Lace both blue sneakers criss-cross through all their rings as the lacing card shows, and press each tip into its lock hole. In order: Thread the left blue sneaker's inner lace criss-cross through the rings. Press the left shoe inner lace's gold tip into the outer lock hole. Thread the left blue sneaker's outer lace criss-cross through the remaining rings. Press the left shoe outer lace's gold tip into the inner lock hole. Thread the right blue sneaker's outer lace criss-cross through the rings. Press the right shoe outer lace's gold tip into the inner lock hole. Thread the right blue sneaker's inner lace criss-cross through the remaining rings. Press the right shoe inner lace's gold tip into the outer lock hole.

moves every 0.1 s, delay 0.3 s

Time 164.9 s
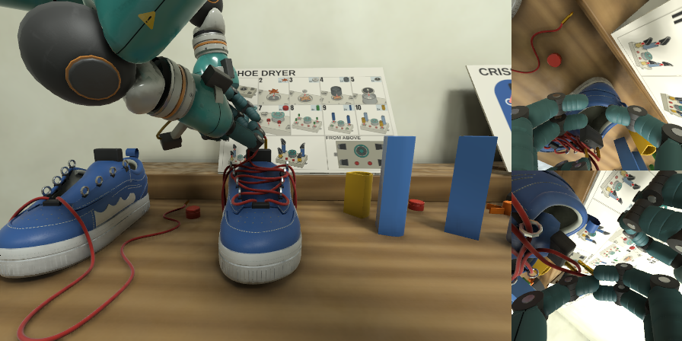C510 R500501339557520580451430552000t500494629i512505631m488503630e523440286 L488506353518598504569485571018t500518630i512483631m488483631e426463300 E500510

R501505498512500496500e479507491
R500504498509500497500e483507493
R500503500
R500503500
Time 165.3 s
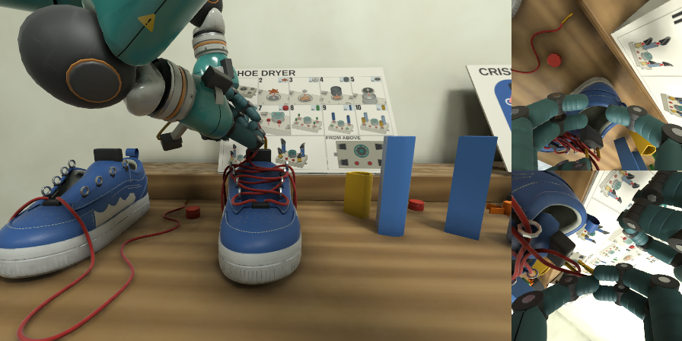C510 R500501339557516580450429550000t500494629i512505631m488503630e521441285 L488506353518598504569485571018t500518630i512483631m488483631e426463300 E500510

R500503500500500500500
R500502500
hold
hold
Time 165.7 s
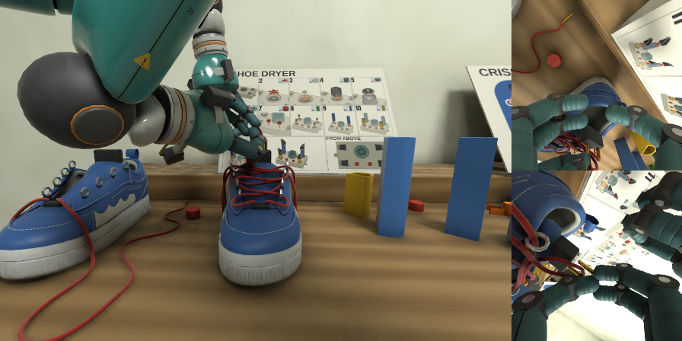C510 R500503339558508581448426544000t500494629i512505631m488503630e517443284 L488506353518598504569485571018t500518630i512483631m488483631e426463299 E500510

hold
hold
R500501500
R500502500
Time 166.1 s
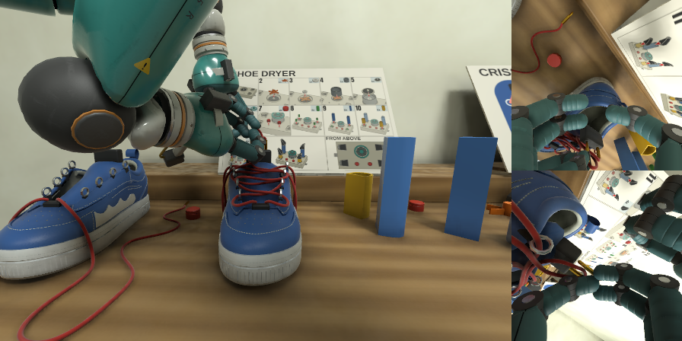C510 R501503339558508581448426544000t500494629i512505631m488503630e517444284 L488506353518598503569485571018t500518630i512483631m488483631e426463299 E500510

R500503500
R500503500
R500504500
R500504500
